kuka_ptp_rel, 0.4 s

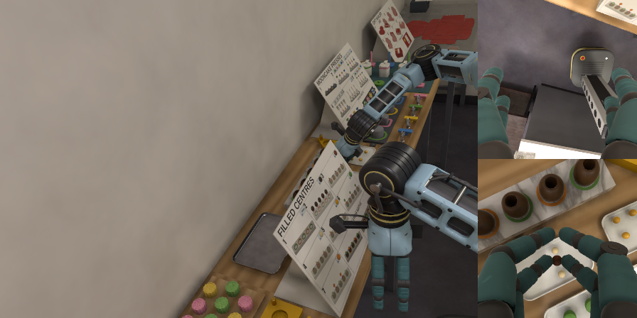R joints 75 61 -97 107 -134 77 10, 515 -333 944, 36 -33 -87, -67 -74 0, 3, tips 19 -10 130, 19 9 130, -19 12 131, -19 -13 131. L joints 152 76 -128 106 110 -108 119, 394 381 1225, 0 0 -100, 0 -100 0, 112, tips 19 66 131, 19 -66 131, -19 -66 131, -19 66 131. Torso joints 785. Base. Camera 427 865 1823, 30 -77 -56, -95 -23 -19

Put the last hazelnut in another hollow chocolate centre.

R: PTP_REL {A1 0.78, A2 0.77, A3 0.90, A4 -15.44, A5 5.46, A6 -9.32, A7 -14.30}
R: GRIP(3.2)
L: PTP_REL {A1 0.05, A2 0.09, A3 0.01, A4 0.05, A5 -0.03, A6 -0.05, A7 0.00}
